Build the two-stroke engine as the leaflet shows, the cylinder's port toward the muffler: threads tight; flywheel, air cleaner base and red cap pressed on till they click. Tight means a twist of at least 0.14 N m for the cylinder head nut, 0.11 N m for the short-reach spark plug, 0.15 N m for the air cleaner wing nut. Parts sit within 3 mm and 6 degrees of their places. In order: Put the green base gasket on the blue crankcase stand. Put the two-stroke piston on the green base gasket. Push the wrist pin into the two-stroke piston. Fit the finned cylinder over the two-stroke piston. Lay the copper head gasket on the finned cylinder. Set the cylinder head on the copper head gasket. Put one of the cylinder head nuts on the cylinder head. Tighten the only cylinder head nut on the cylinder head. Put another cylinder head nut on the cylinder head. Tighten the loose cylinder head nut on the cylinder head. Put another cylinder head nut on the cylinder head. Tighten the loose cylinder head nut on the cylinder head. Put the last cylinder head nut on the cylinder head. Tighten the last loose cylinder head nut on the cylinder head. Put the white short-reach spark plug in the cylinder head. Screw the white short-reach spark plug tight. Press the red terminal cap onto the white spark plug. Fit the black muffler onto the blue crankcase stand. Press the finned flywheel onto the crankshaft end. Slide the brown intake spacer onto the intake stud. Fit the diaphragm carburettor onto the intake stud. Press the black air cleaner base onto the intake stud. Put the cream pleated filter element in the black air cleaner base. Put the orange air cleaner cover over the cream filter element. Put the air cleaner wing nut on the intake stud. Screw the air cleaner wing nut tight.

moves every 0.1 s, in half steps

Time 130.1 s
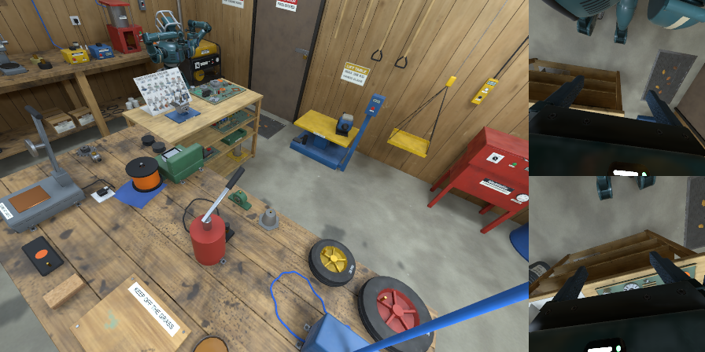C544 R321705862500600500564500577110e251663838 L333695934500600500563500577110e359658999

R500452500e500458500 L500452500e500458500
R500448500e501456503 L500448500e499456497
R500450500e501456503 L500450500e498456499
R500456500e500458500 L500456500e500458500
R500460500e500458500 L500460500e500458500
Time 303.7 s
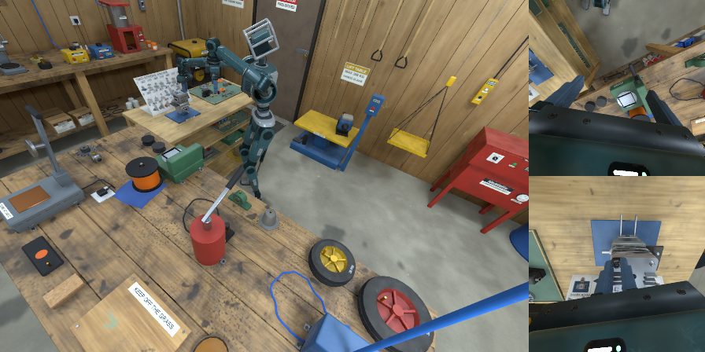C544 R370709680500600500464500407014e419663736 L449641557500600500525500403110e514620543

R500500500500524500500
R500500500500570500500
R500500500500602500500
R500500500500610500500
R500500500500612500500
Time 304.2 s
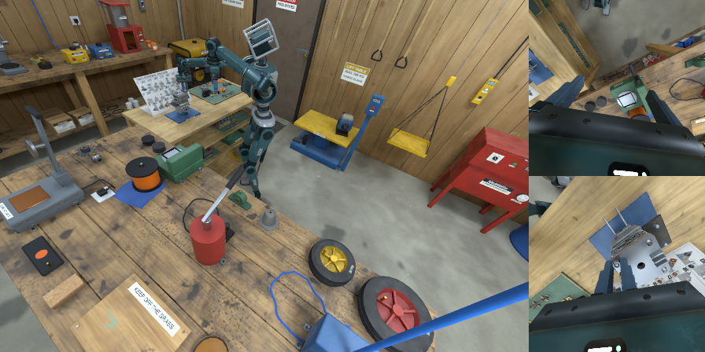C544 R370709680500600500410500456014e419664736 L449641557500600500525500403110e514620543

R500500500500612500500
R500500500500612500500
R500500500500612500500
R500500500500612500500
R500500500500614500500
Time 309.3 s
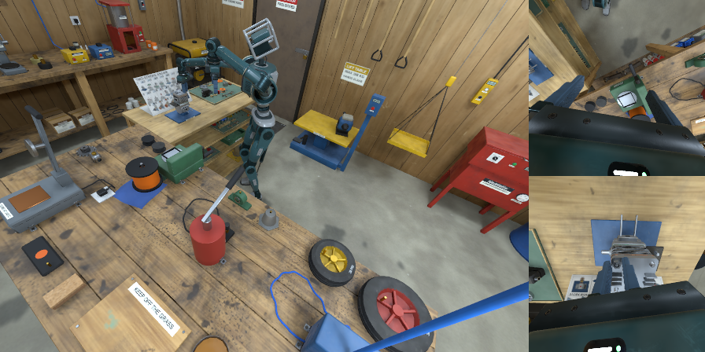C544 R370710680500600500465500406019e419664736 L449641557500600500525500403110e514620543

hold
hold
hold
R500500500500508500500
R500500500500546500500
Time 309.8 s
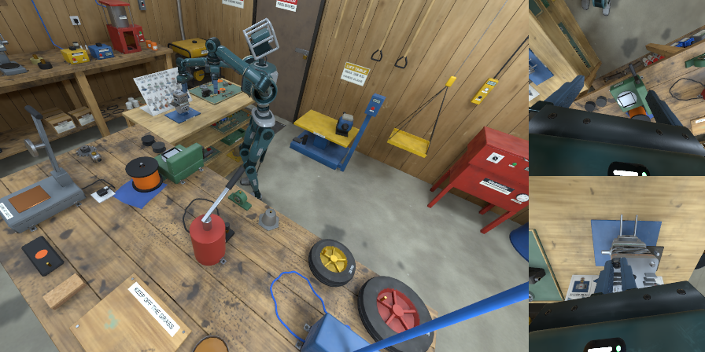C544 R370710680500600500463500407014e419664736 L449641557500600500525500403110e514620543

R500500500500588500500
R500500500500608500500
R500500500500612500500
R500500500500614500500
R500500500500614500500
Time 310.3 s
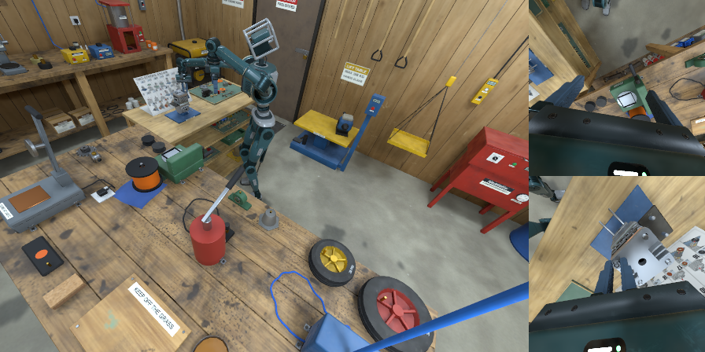C544 R370710680500600500403500476014e419665736 L449641557500600500525500403110e514620543

R500500500500612500500
R500500500500612500500
R500500500500612500500
R500500500500612500500
R500500500500614500500
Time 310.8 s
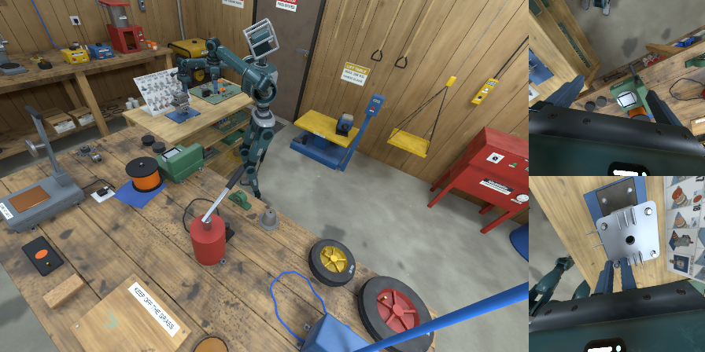C544 R370710680500600500430500571014e420666736 L449641557500600500525500403110e514620543

R500500500500614500500
R500500500500612500500
R500500500498612499500
R500500500498612499500
R500500500500612500500
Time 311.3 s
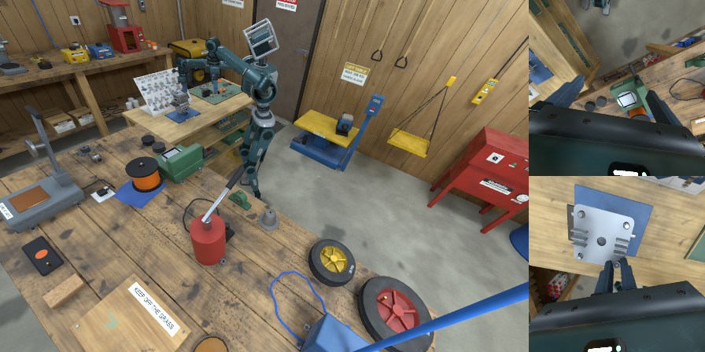C544 R370710680500600500527500596014e420667735 L449641557500600500525500403110e514620543

R500500500500614500500
R500500500500614500500
R500500500500612500500e500514494
R500500500498604499500
R500500500498566499500
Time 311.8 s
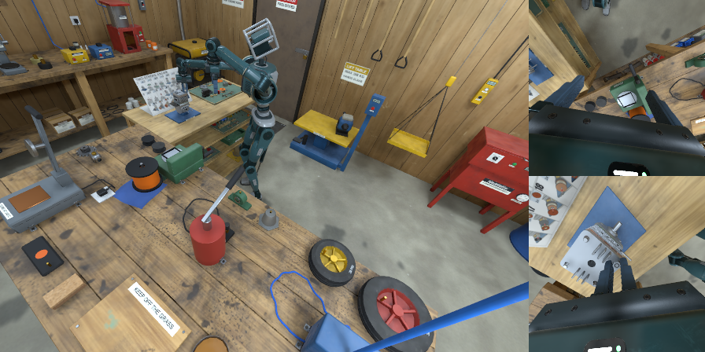C544 R370710680500600500596500527014e420670734 L449641557500600500525500403110e514620543

R500500500500524500500
hold
hold
R500500500500500500510
hold
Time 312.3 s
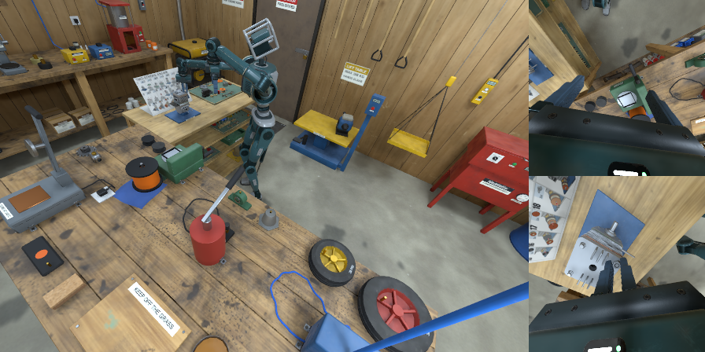C544 R370710680500600500599500516018e420670734 L449641557500600500525500403110e514620543

R500498500
R498488499
R496480501500492500500
R497482501500454500492
R499490502500412500496
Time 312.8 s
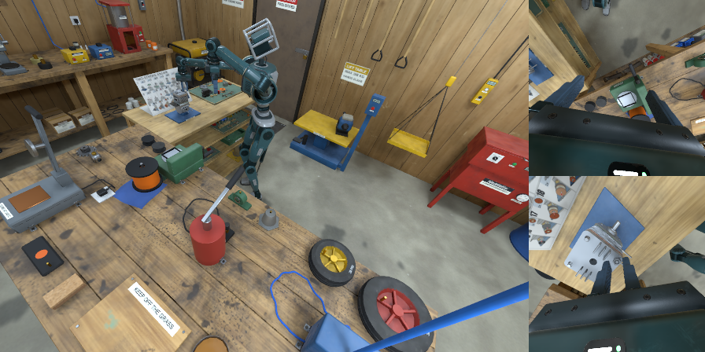C544 R370707680501600500592500539017e419669734 L449641557500600500525500403110e514620543

R500498500500392500500
R498500499499388502500
R500500500499386502500
R502500501500386500500
R500500500500388500500
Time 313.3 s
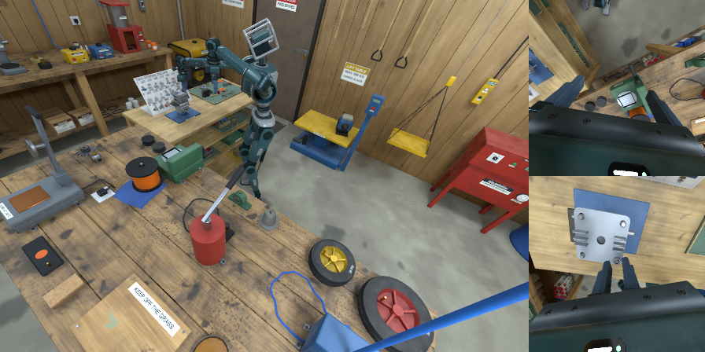C544 R370707680501600500513500599019e419666735 L449641557500600500525500403110e514620543

R500502500499388502500
R500500500499386502500
R500500500500386500500
R500500500500388500500
R500500500500388500500
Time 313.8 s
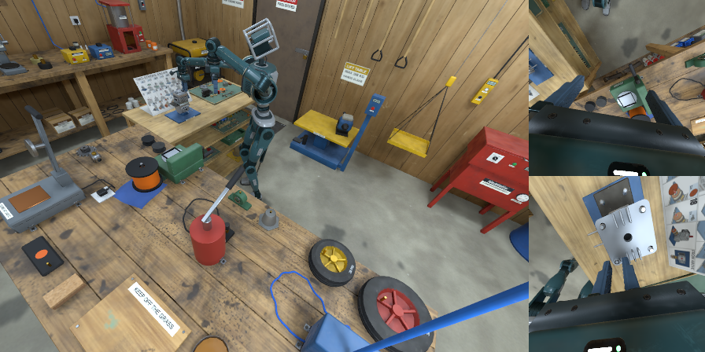C544 R370707680500600500421500561019e419665735 L449641557500600500525500403110e514620543

R500500500500388500500
R500500500500388500500
R500500500500386500500
R500500500500386500500
R500500500500388500500
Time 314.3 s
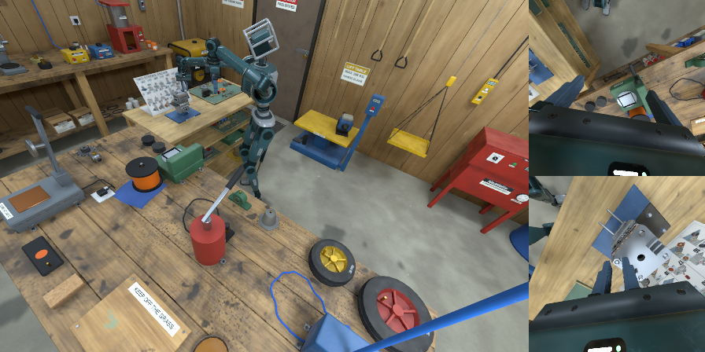C544 R370707680500600500408500462019e419663735 L449641557500600500525500403110e514620543

R500500500500388500500
R500500500500388500500
R500502500500394500500
R500510500500434500500
R500518500500476500500
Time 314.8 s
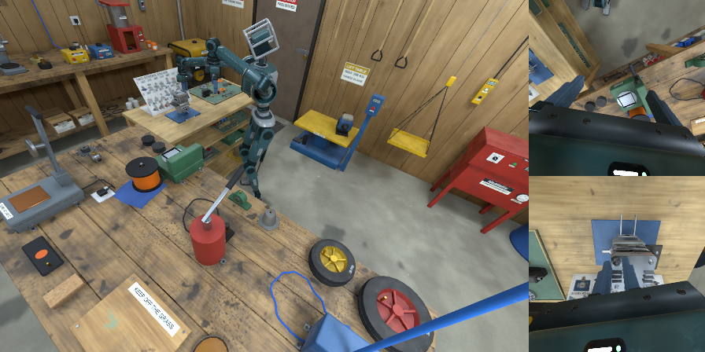C544 R370708680500600500464500407019e419663736 L449641557500600500525500403110e514620543

R500516500
hold
hold
R500500500
R500500500500500500481
hold
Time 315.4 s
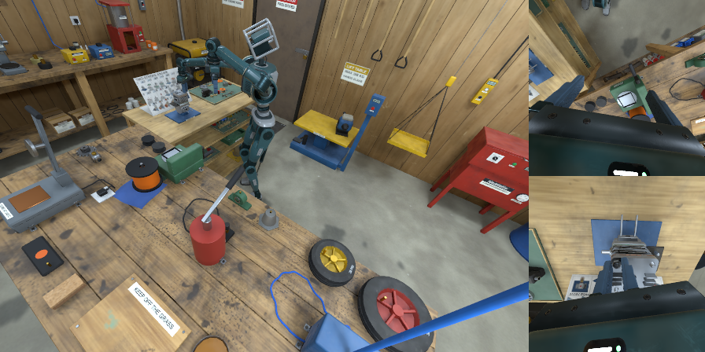C544 R370710680500600500465500406015e419664736 L449641557500600500525500403110e514620543

hold
hold
R500500500500508500500
R500500500500546500500
R500500500500588500500
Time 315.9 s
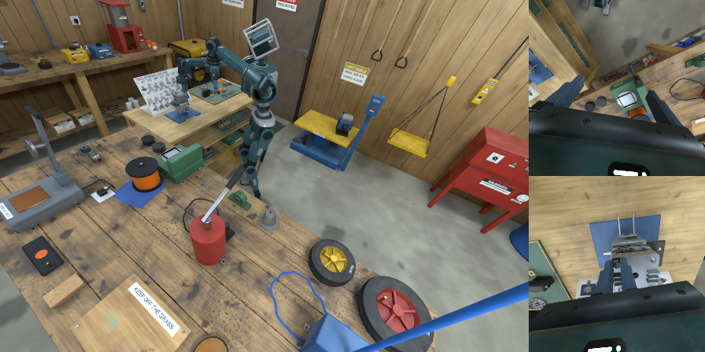C544 R370710680500600500444500417014e419664736 L449641557500600500525500403110e514620543

R500500500500608500500
R500500500500612500500
R500500500500612500500
R500500500500612500500
R500500500500612500500
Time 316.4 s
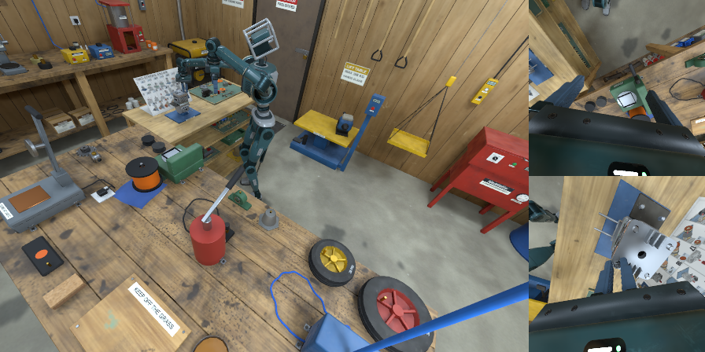C544 R370710680500600500400500506014e419665736 L449641557500600500525500403110e514620543

R500500500500614500500
R500500500500614500500
R500500500500612500500
R500500500500612500500
R500500500500612500500
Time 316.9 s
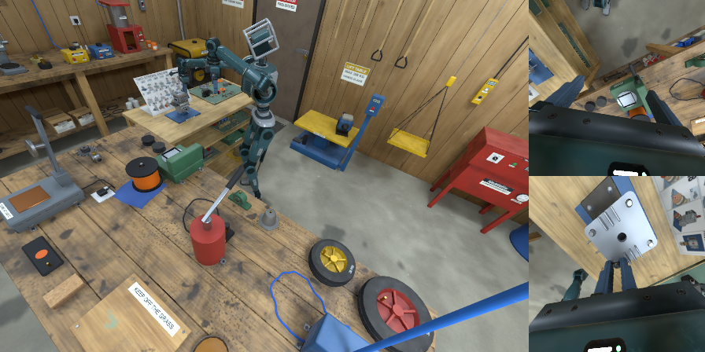C544 R370710680500600500455500589014e419666735 L449641557500600500525500403110e514620543

R500500500500612500500
R500500500500614500500
R500500500500614500500
R500500500500612500500e501514496
R500500500500612500500
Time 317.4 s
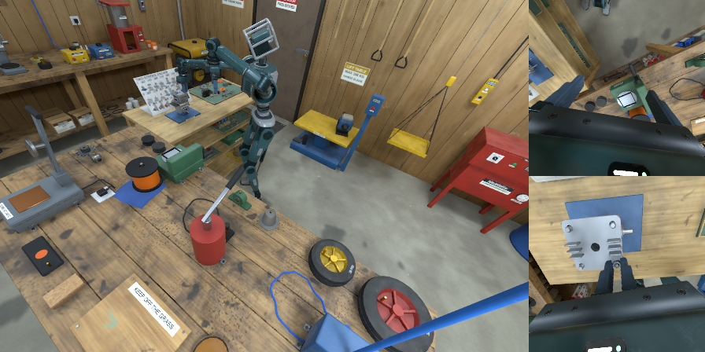C544 R370710680500600500555500584014e420668735 L449641557500600500525500403110e515620543

R500500500500612500500
R500500500500612500500
R500500500500606500500
R500500500500568500500
hold
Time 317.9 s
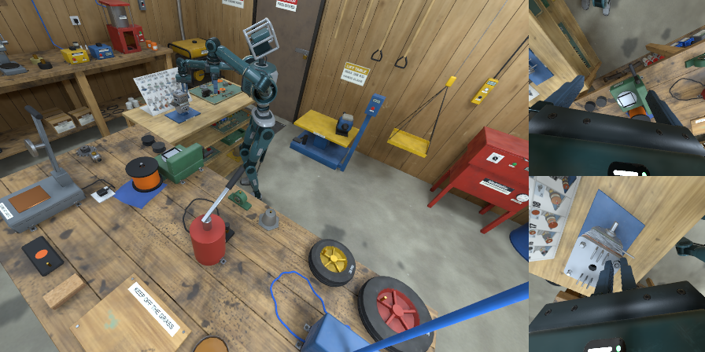C544 R370710680500600500599500517014e420670734 L449641557500600500525500403110e515620543

hold
hold
R500500500500500500510
hold
R500494500
R496482501
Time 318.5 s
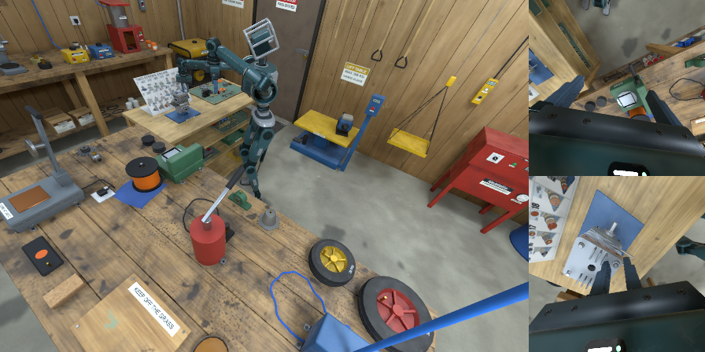C544 R370710680500600500599500517024e420670734 L449641557500600500525500403110e515620543

R497478501500474500500
R497484501499430502492
R499496502499400502495
R500502500500388500500
R500500500500388500500
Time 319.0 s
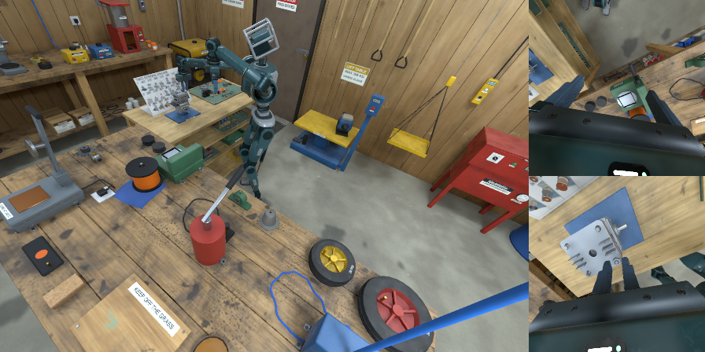C544 R370707680500600500568500573019e419668734 L449641557500600500525500403110e515620543

R500498500500388500500
R500500500500386500500
R500500500500386500500
R500500500500388500500
R500500500500388500500
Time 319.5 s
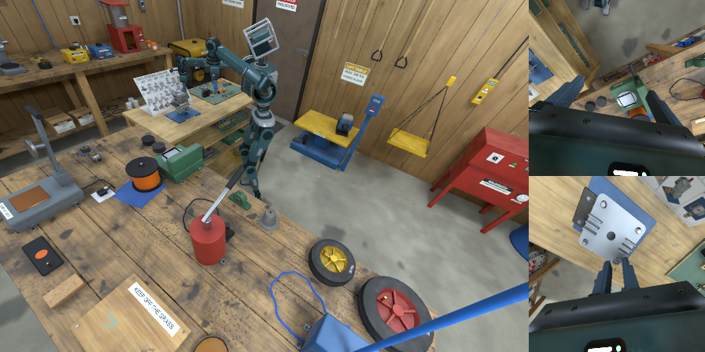C544 R370707680500600500471500596019e419665735 L449641557500600500525500403110e515620543

R500500500499388502500
R500500500499386502500
R500500500500386500500
R500500500500388500500
R500500500500388500500
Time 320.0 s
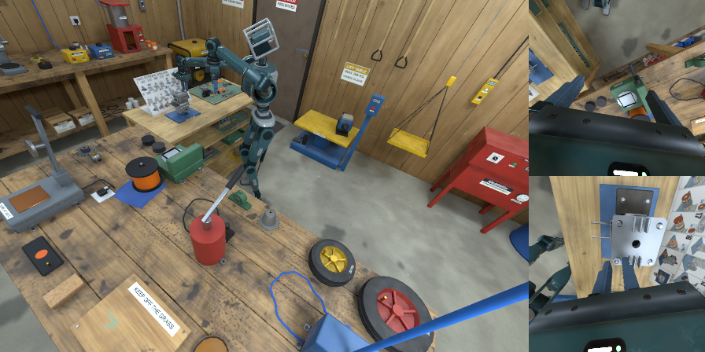C544 R370707680500600500403500523019e419664736 L449641557500600500525500403110e515620543

R500500500500386500500
R500500500500386500500
R500500500500388500500
R500500500500388500500
R500500500500388500500
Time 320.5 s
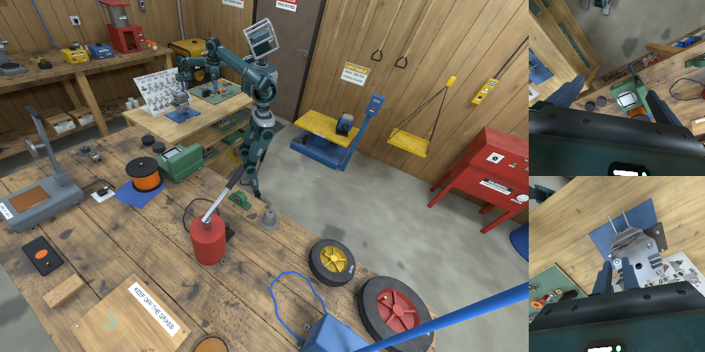C544 R370707680500600500432500427019e419663736 L449641557500600500525500403110e515620543

R500506500500412500500
R500518500500456500500
R500520500
R500512500
hold
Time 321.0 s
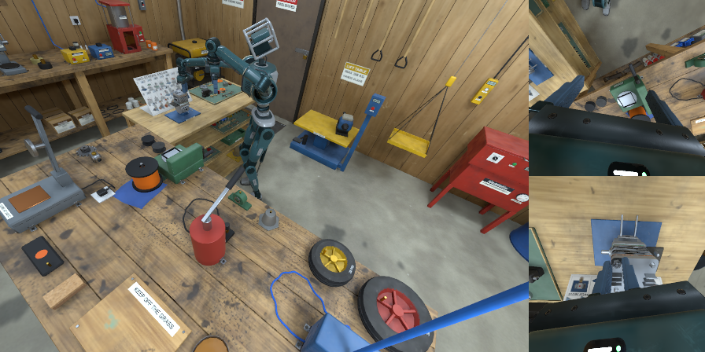C544 R370710680500600500466500406019e419664736 L449641557500600500525500403110e515620543

hold
hold
R500500500500500500481
hold
hold
hold
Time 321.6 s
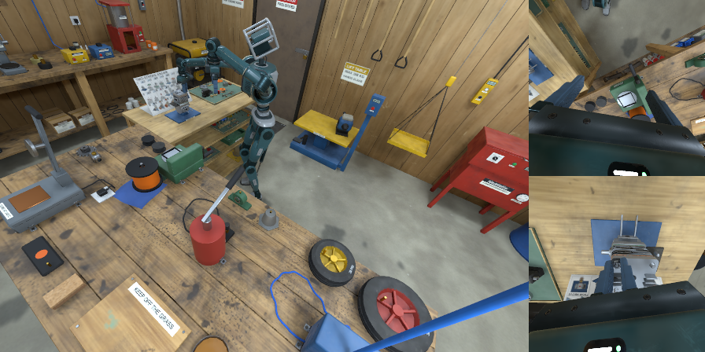C544 R370710680500600500466500406014e419664736 L449641557500600500525500403110e515620543

R500500500500526500500
R500500500500570500500
R500500500500600500500
R500500500500610500500
R500500500500612500500
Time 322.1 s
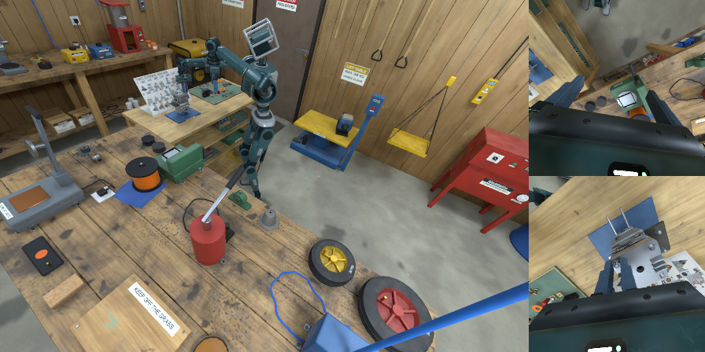C544 R370710680500600500416500446014e419664736 L449641557500600500525500403110e515620543

R500500500500614500500
R500500500500614500500
R500500500500612500500
R500500500500612500500
R500500500500614500500
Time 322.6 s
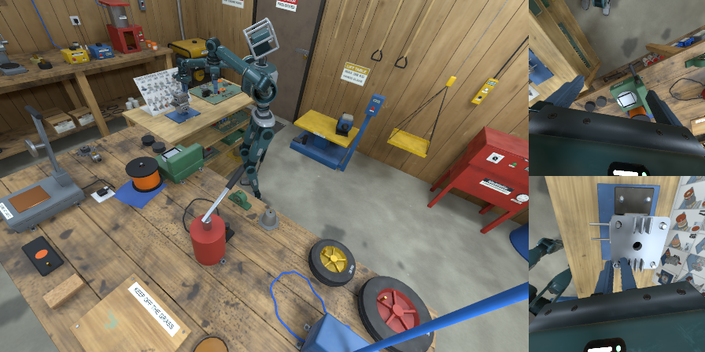C544 R370710680500600500411500546014e420666736 L449641557500600500525500403110e515620543

R500500500498614499500
R500500500498614499500
R500500500500612500500
R500500500501612498500
R500500500501614498500e500512494
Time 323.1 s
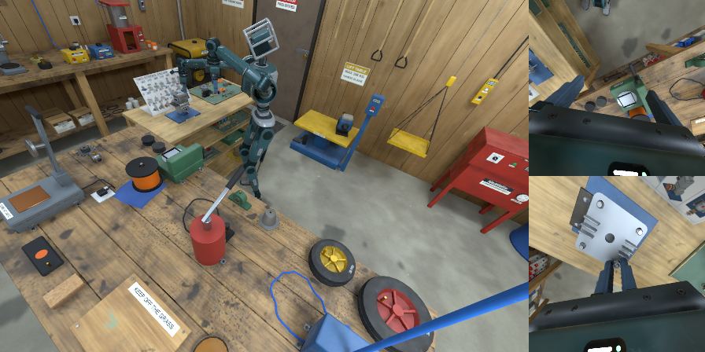C544 R370710680500600500495500600014e420667735 L449641557500600500525500403110e515620543

R500500500500614500500
R500500500500612500500
R500500500500612500500
R500500500500614500500
R500500500500614500500
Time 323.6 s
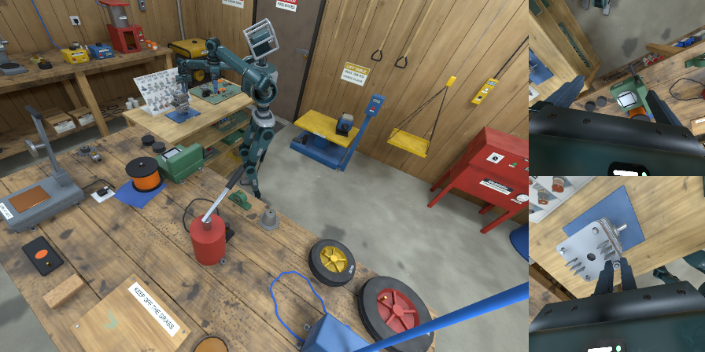C544 R370710680500600500584500554014e420670734 L449641557500600500525500403110e514620544

R500500500500588500500
R500500500500542500500
hold
hold
R500500500500500500510
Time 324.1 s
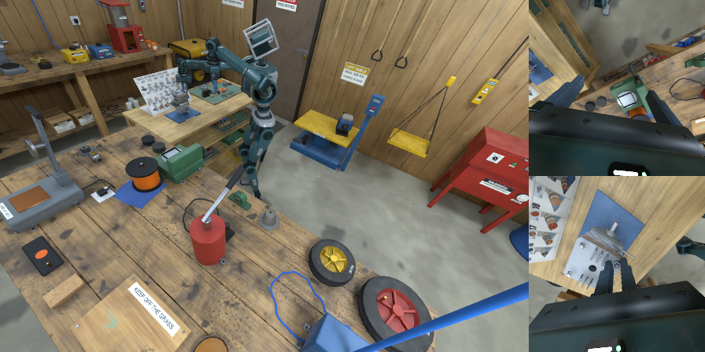C544 R370710680500600500599500517014e420670734 L449641557500600500525500403110e514620544

hold
R500498500
R496486499
R496476501500492500500
R497478501499454502492
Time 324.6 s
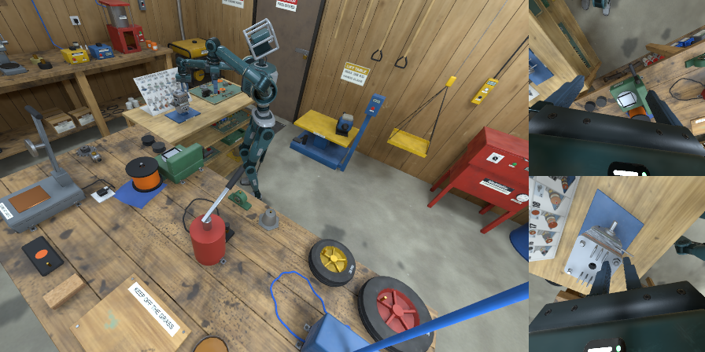C544 R370708680501600500598499519023e419669734 L449641557500600500525500403110e514620544

R499490502499412502496
R500500500500390500500
R497500501500388500500
R500500500499386502500
R502500501499386502500
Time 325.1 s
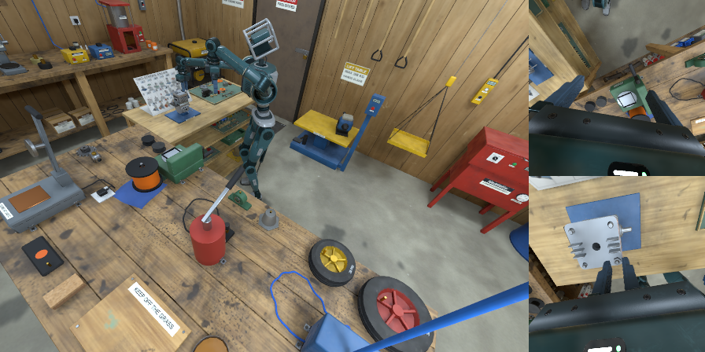C544 R370707680500600500542500591019e419667735 L449641557500600500525500403110e514620544

R500500500500388500500
R500500500502388501500
R501500498500388500500
R500500500500386500500
R499500502500386500500
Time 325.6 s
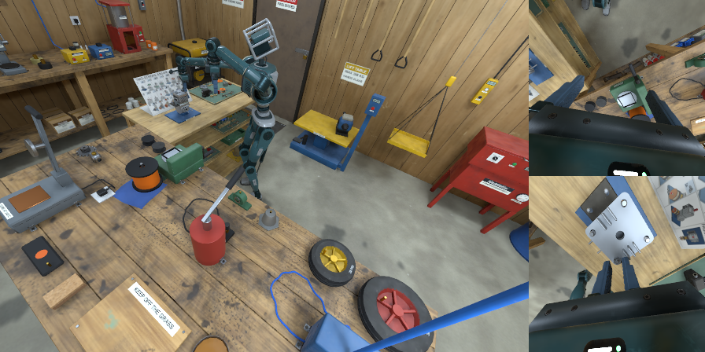C544 R370707680500600500443500582019e419665735 L449641557500600500525500403110e514620544

R500500500500388500500
R500500500500388500500
R500500500500388500500
R500500500500386500500
R500500500500386500500
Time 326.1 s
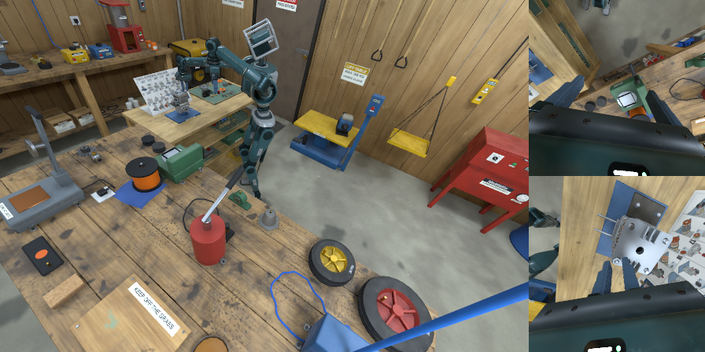C544 R370707680500600500400500492019e419664735 L449641557500600500525500403110e514620544

R500500500500388500500
R500500500498388499500
R500500500498388499500
R500502500500394500500
R500512500500434500500
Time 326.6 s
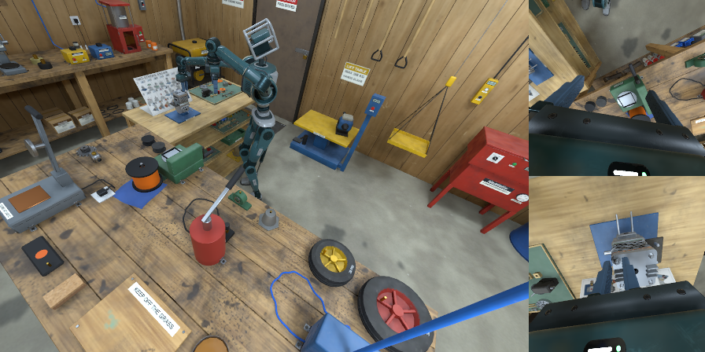C544 R370707680500600500456500410019e419663736 L449641557500600500525500403110e514620544

R500522500500476500500
R500518500
hold
R500500500
hold
R500500500500500500481
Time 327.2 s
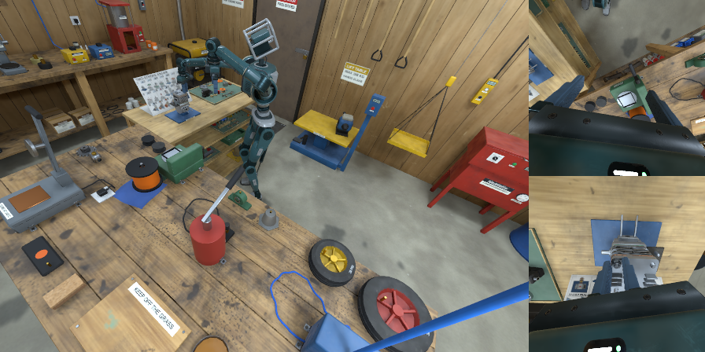C544 R370710680500600500465500406019e419664736 L449641557500600500525500403110e514620544

hold
hold
hold
R500500500500508500500
R500500500500546500500
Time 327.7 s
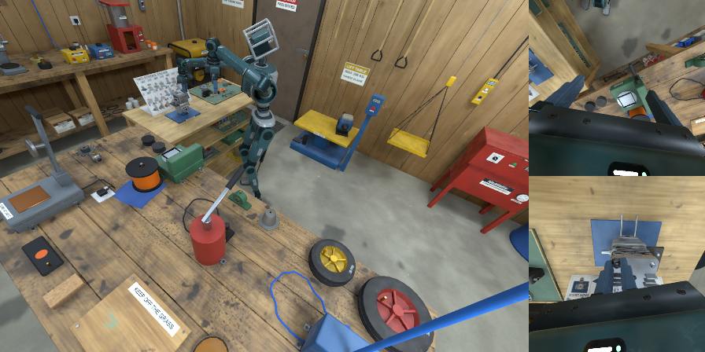C544 R370710680500600500463500407014e419664736 L449641557500600500525500403110e514620544

R500500500500588500500
R500500500500610500500
R500500500500614500500
R500500500500614500500
R500500500500612500500
